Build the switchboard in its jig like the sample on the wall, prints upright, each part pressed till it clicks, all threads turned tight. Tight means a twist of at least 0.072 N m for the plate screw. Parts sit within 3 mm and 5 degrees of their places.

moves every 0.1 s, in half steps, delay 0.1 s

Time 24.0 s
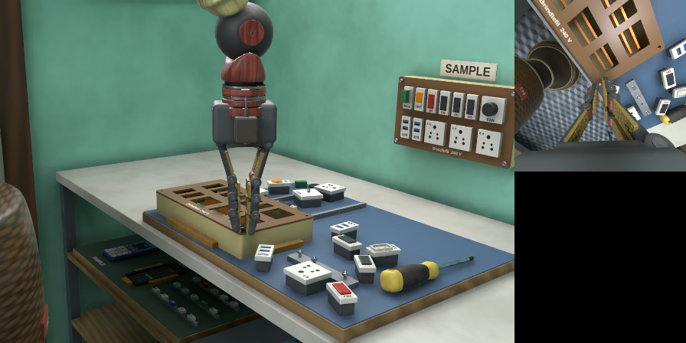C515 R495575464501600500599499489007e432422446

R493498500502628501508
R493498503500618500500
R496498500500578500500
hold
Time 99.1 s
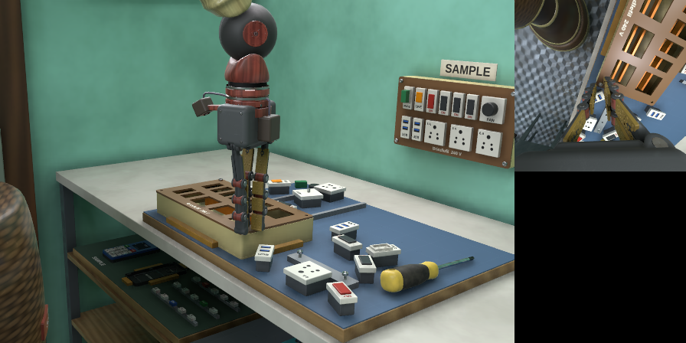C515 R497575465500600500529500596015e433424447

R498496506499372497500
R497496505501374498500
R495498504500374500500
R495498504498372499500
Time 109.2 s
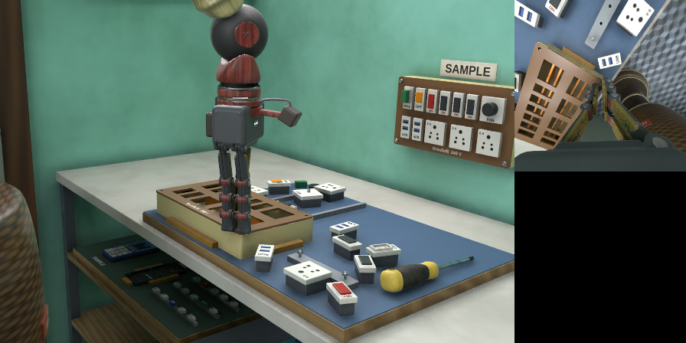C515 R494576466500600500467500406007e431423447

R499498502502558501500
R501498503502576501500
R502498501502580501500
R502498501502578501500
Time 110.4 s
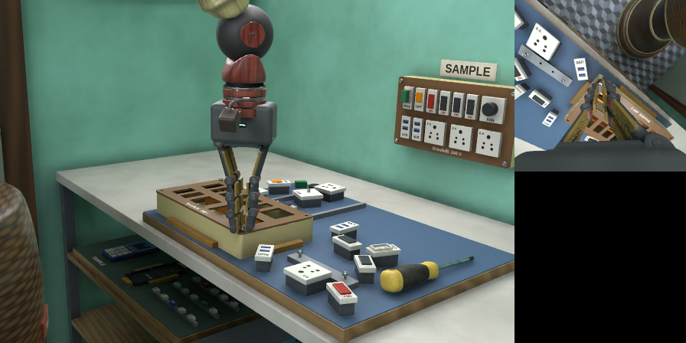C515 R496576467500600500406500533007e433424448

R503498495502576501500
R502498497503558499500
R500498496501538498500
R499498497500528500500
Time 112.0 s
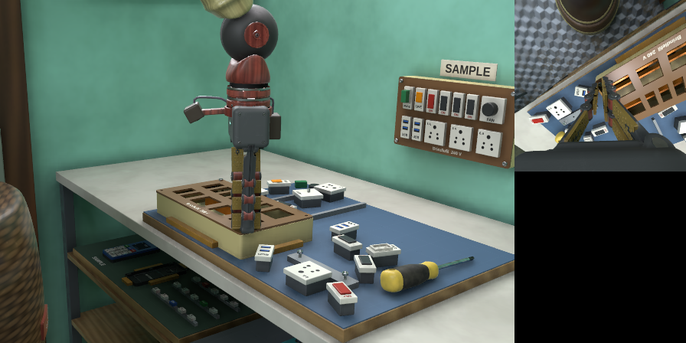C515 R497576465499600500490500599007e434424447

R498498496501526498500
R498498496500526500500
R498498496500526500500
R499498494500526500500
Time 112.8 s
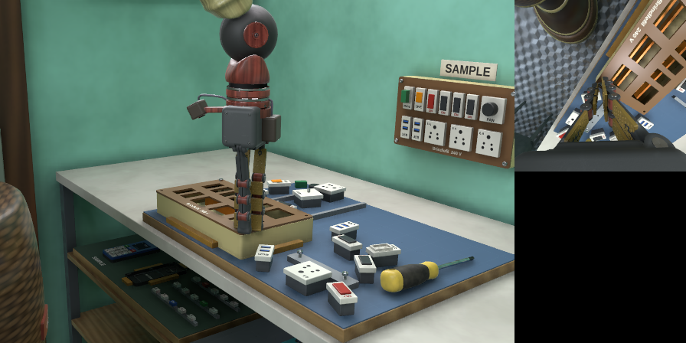C515 R497576465500600500535500594007e433424447

R497498493500576500500
R496498495501558498500
R496498495501540498500
R498498496500528500500
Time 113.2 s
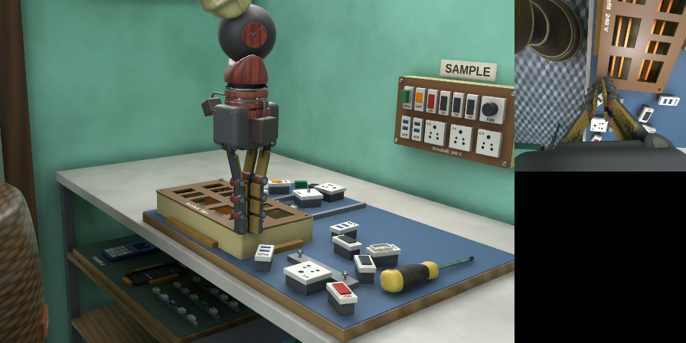C515 R496576464500600500572500569007e433424446

R498498496500526500500
R498498496500526500500
R498498496500526500500
R498498496500526500500
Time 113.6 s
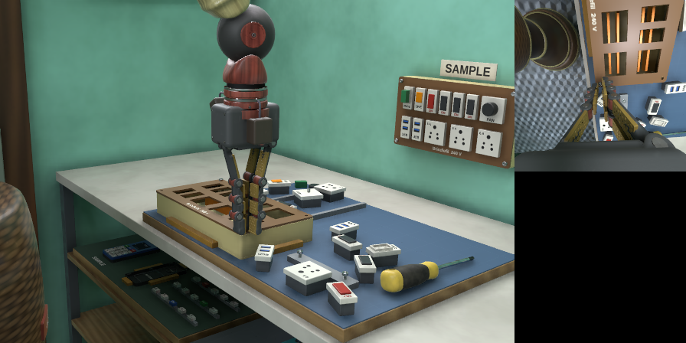C515 R496576464500600500584500554007e433424446

R498498496500526500500
R497498498500526500500
R497498498500526500500
R497498498500526500500
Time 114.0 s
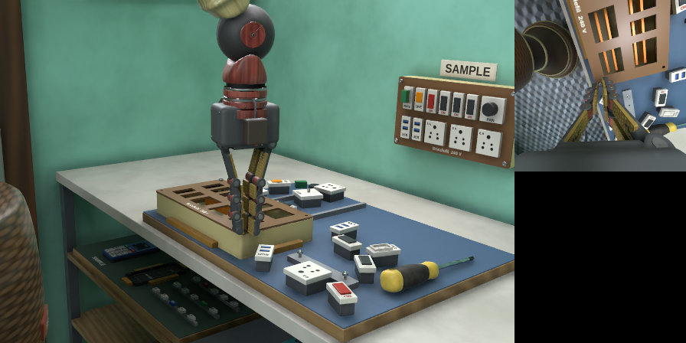C515 R496576464500600500592500538007e433424446

R497498498503528499500
R498496499500500500500
hold
hold
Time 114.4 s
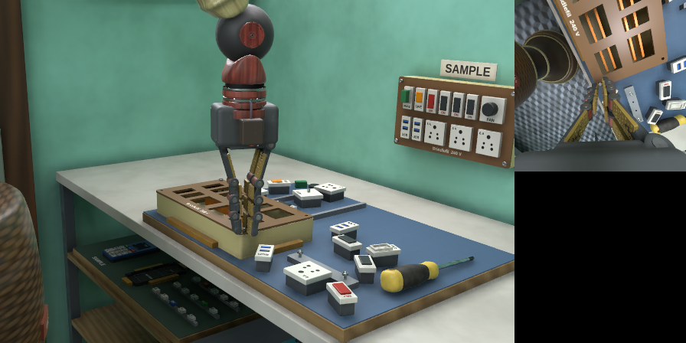C515 R496576464500600500595500531007e432424446

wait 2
R498498496500502500500
R498498496502518501500
R495498497503536499500
R495498497503546499500
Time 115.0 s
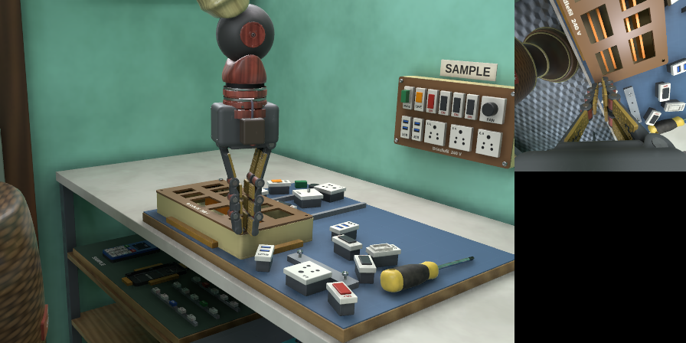C515 R496576464500600500596500528007e433424446

R495496497500548500500
R497496498500548500500
R497498498500546500500
R497498498500530500500
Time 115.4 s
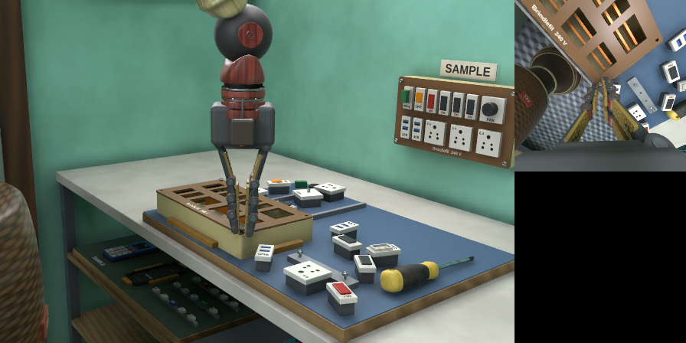C515 R495576463500600500600500492007e432423446

hold
R498498499500502500500
hold
hold
R498498499500516500500
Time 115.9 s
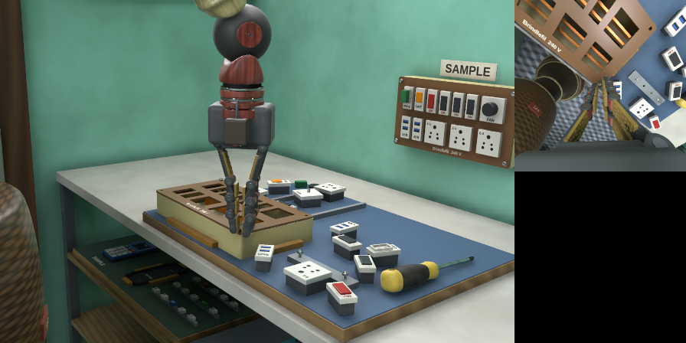C515 R495576463500600500599500483007e432423446

R497498501502534501500
R497498501502544501500
R497498501500544500500
R497498501501542498500
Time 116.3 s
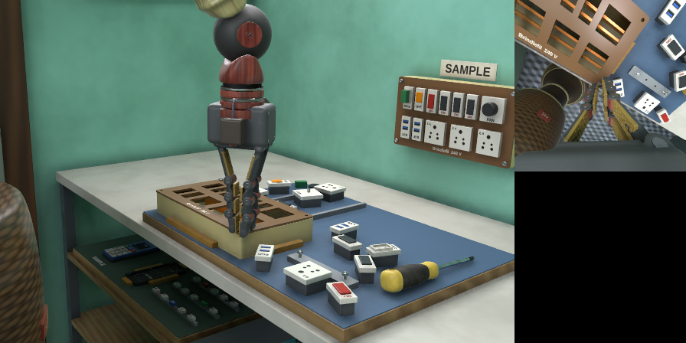C515 R495576463500600500594500465007e432423446

R497496501501540498500
R498496499503528499500
R500496500
hold
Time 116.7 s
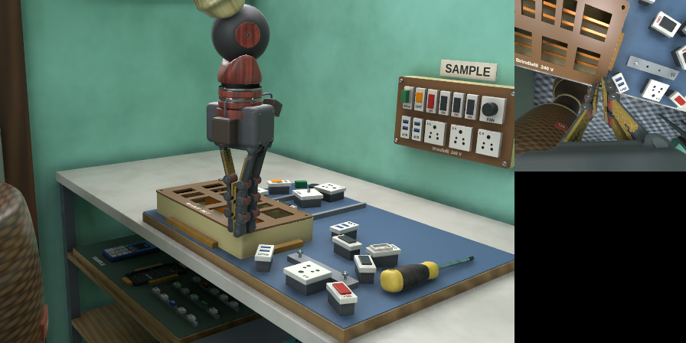C515 R494576464500600500582500442006e432423446

hold
R500496500498500499510
R500496500498500499509
hold
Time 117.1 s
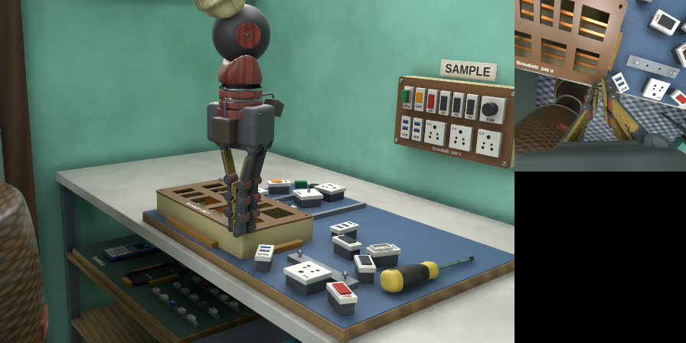C515 R494576464500600500581500441006e432423446

hold
hold
hold
R500496500
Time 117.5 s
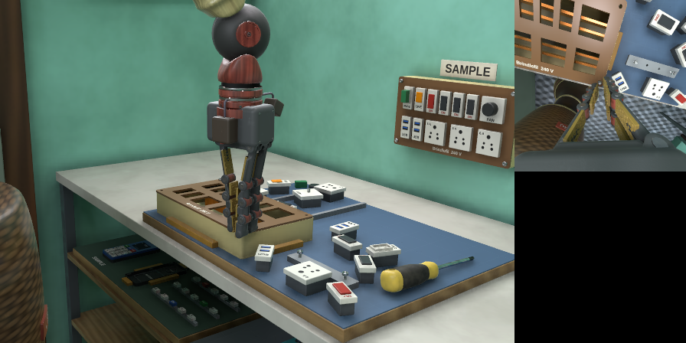C515 R494575464500600500581500441015e432423446

R500484500503498499500
R501472498503496499500
R505472496501482498500
R507486493500464500500
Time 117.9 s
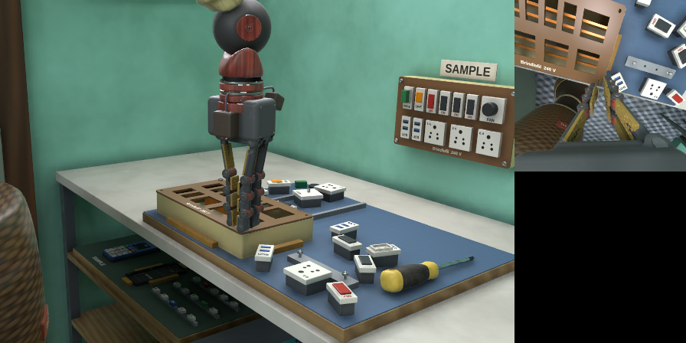C515 R495573464500600501582500443015e430422446

R515496488500440500500
R524498484500418500500
R527498479498400499500
R528500478498392499500
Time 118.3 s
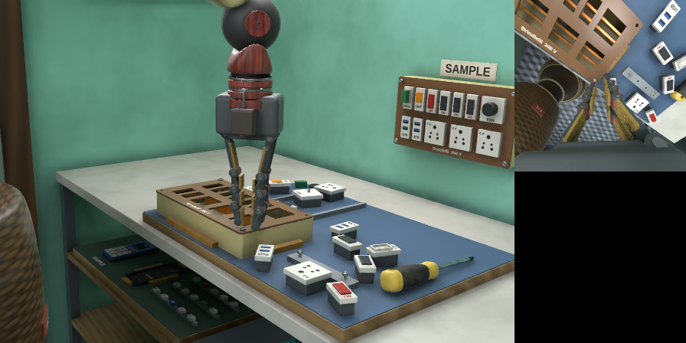C515 R499572461500600500600500495015e432423445

R530500479499388497500
R530498479501388498500
R530498479498388499500
R530500479498388499500
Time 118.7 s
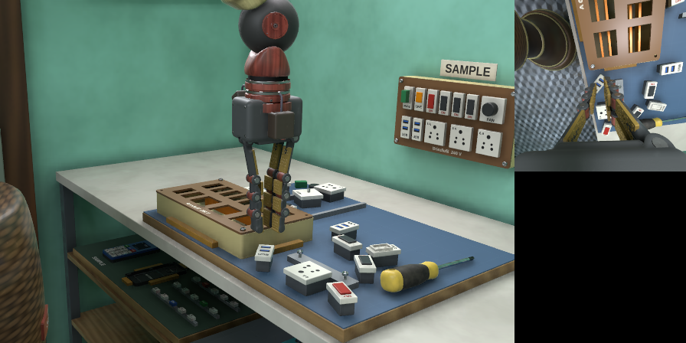C515 R505572458500600501581500559015e435424443

R532500480498388499500
R532500480498388499500
R530500479499386497500
R530500479499386497500
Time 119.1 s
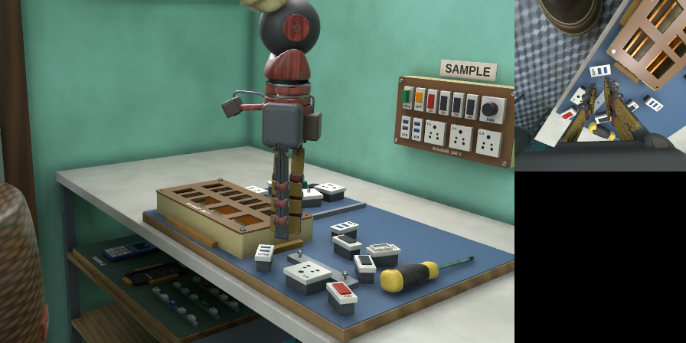C515 R511573454500600500516500599015e440426442

R530500479498388499500
R532500480498388499500
R529502480498388499500
R529500480498388499500
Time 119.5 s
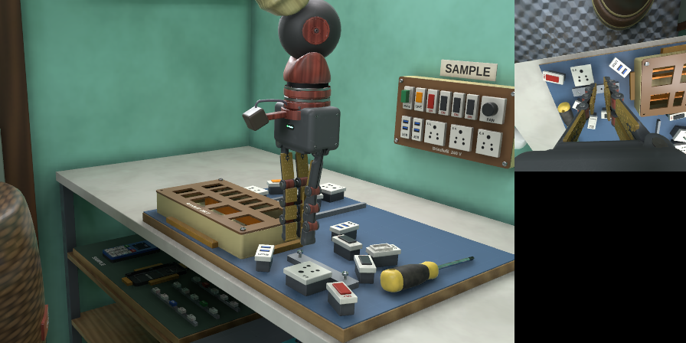C515 R518574450500600500441500581015e444429441

R529498480498388499500
R532498480499388497500
R532498480501388498500
R529498480498390499500
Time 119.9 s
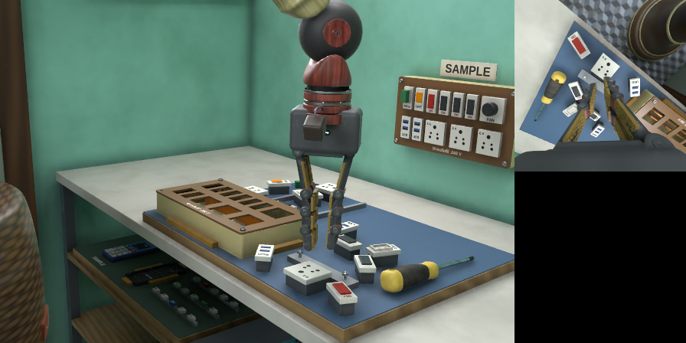C515 R524574446500600501401500516015e448431439

R526498481498398499500
R521498485498412499500
R515498491500438500500
R509496494499460497500
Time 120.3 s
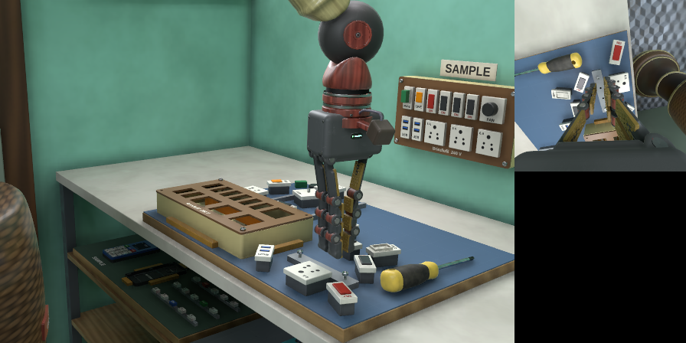C515 R530574443499600500415500448015e452434437

R502498497499480497500
R499496497
R498496499500500500500
hold
hold
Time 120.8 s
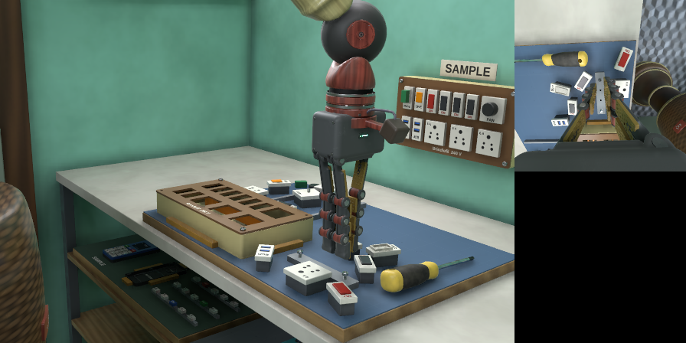C515 R531574442500600500420500440015e452434437

R497520501
R496538502499500502500
R496542502
R502526501
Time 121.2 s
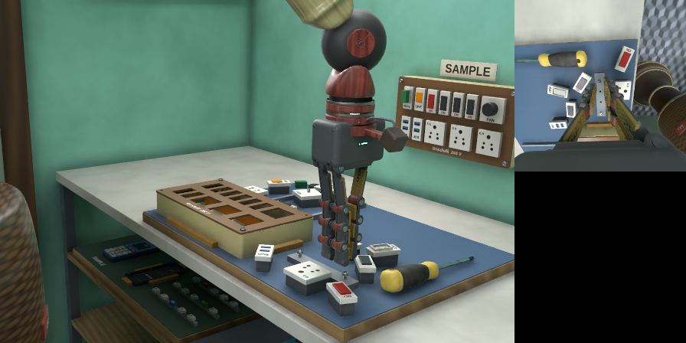C515 R530579442499600500420500441015e454436438

R497514501
R496504500
hold
hold
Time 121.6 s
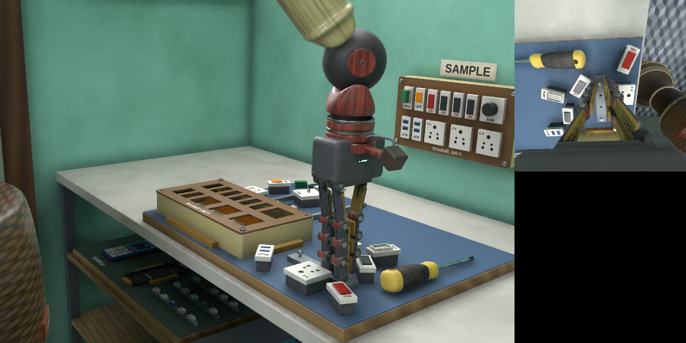C515 R530583443499600500420499441015e456438438

R500498500500502500484
hold
hold
R498496499
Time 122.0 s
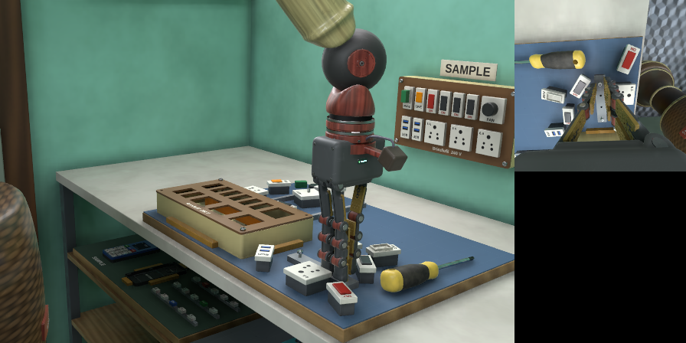C515 R531583443499600500419499441015e457438438

hold
hold
hold
hold
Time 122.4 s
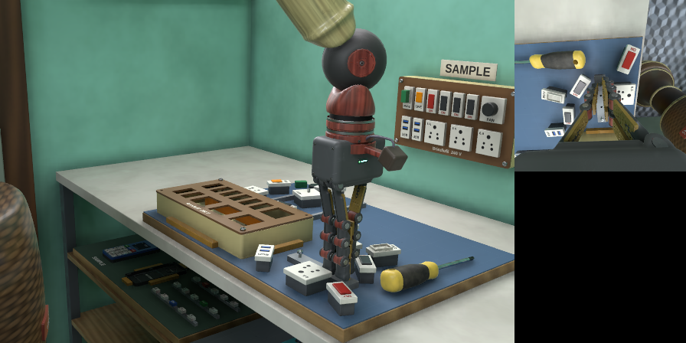C515 R531583443499600500419499441008e457438438

hold
hold
hold
hold
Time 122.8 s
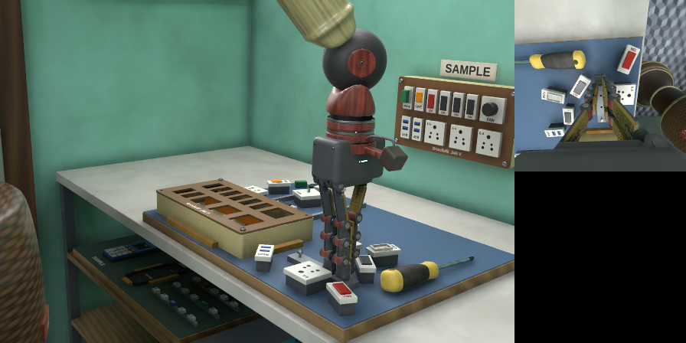C515 R531583443499600500419499441008e457438438

R498472499
R498448499
R498422499501498498500
R493422503500496500500
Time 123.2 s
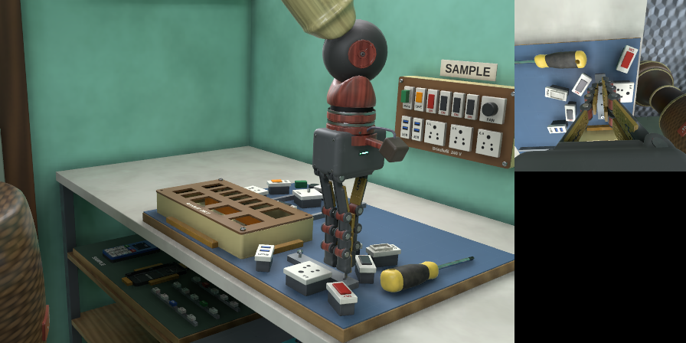C515 R531578443500600500419500441007e454436438

R493442519500486500500
R489474540501472503500
R481496571501450503500
R475500596500432500500
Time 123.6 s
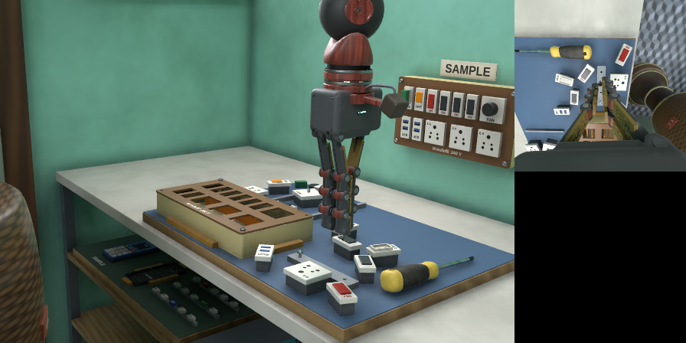C515 R529567446500600500425500433007e449430439

R465498620501416498500
R461496629501410498500
R468494619501416498500
R473496599503428499500
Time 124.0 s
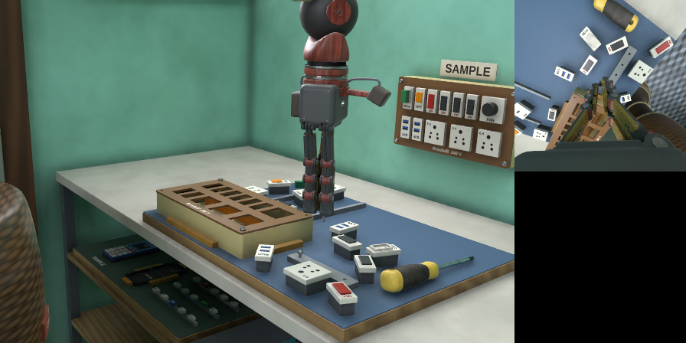C515 R523568472500600499478499402007e445430452

R482496567504450500500
R487496539503468499500
R495496516
hold
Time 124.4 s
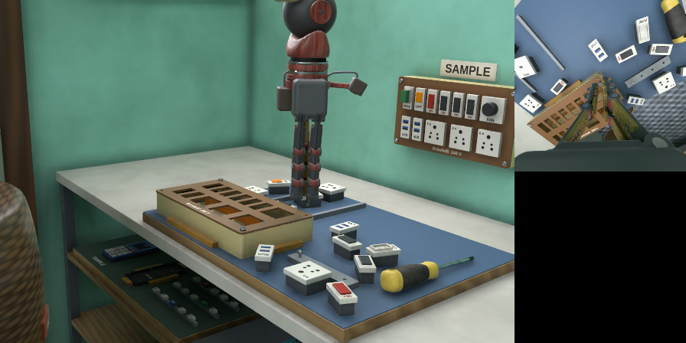C515 R520568484500600500509500400007e444430456

R499496497502500501500
R499496497
hold
hold
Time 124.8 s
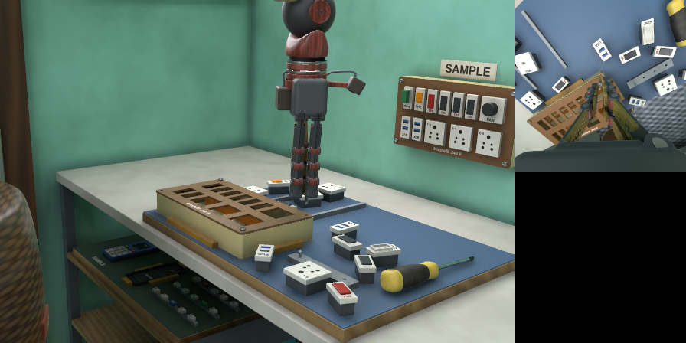C515 R520567485500600501511501401007e444430456

R498500499
R499504497
R499508497
R499508497499500502500
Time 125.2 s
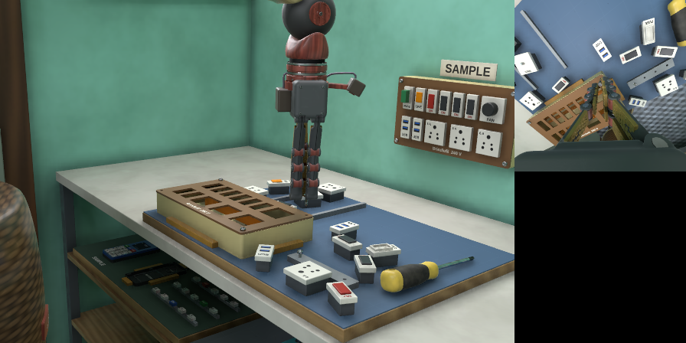C515 R520569485500600501511501401007e445431456

R499510497
R499510497
R499508497
R499504497
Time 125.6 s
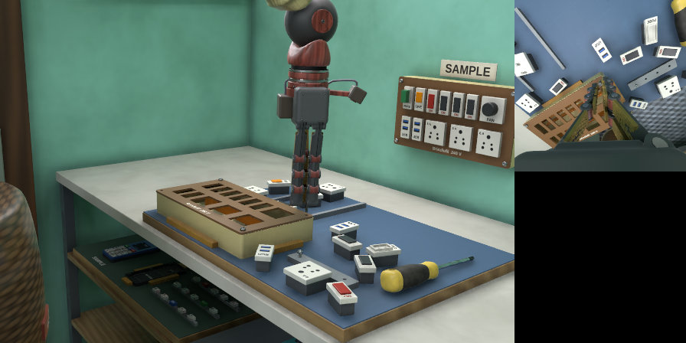C515 R520571485499600500511500401007e446432457

R499504497
hold
R497502498
R497502498
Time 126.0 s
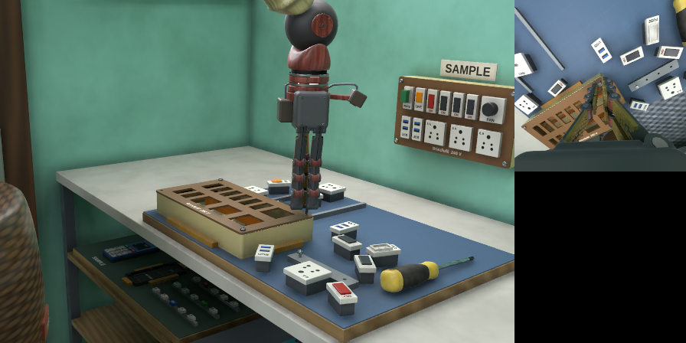C515 R520572485499600500511500401007e447433457

R497502498
R499502497
R499504497
R499508497
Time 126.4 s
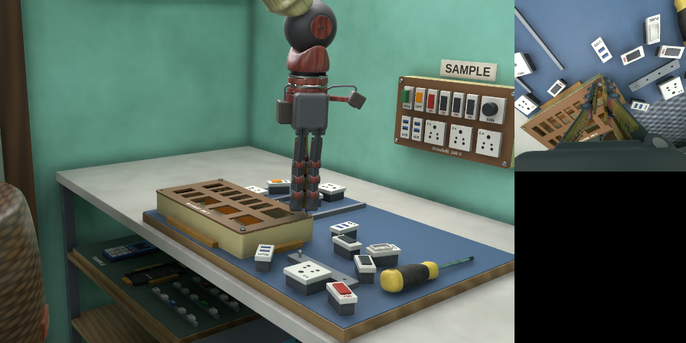C515 R520573485499600500511500401007e447433457

R499498497
hold
hold
hold
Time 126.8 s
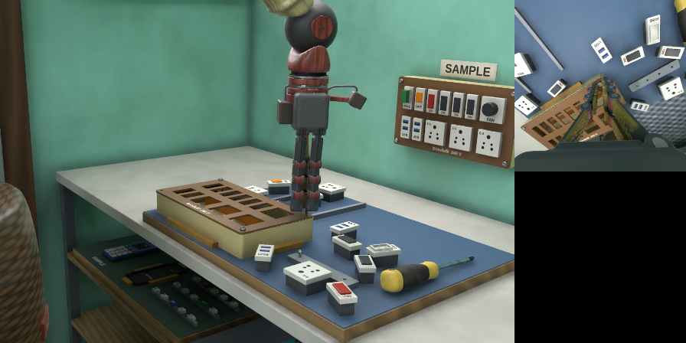C515 R520573485499600500511500401007e447433457

R497494498
hold
hold
R498488499
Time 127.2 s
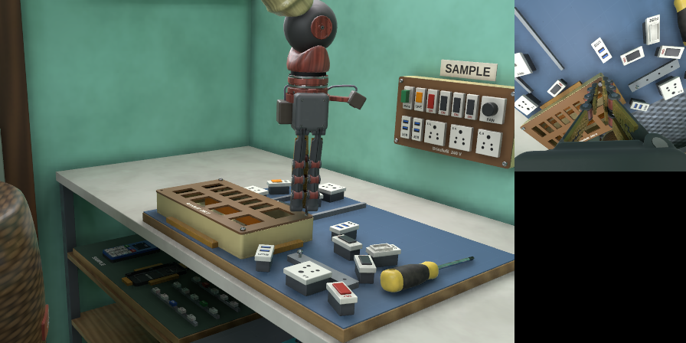C515 R520573485499600500511500401007e447433457

R498478499
R498468499498500499500
R497466498
R497474498
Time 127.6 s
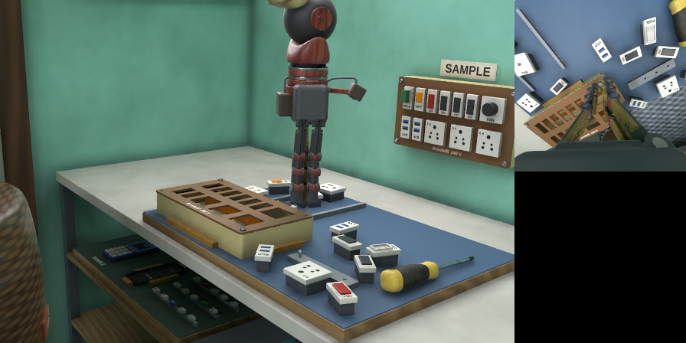C515 R520568485500600499511499401007e444430456

hold
hold
hold
R499500497
